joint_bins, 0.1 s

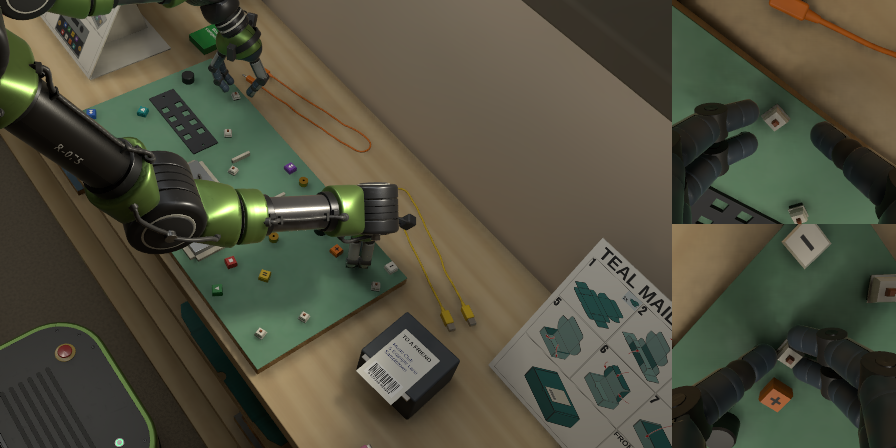R joints 16 22 51 42 -63 97, 604 -299 38, 0 0 -100, -62 -78 0, 8, tips 0 -13 146, 12 11 147, -12 12 147. L joints -2 26 49 39 -56 107, 641 146 56, 0 0 -100, 54 -84 0, 33, tips 0 26 146, 12 -24 147, -12 -24 147. Torso joints 804. Base. Camera -6 -851 1215, 42 42 -80, 80 -60 10

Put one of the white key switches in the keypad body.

128 127 132 127 126 130 0 128 130 127 128 127 127 128 127 127 128 128 128 128 128 128 67 128 128 128 128 128 128 128 128 128 128 128 128 128
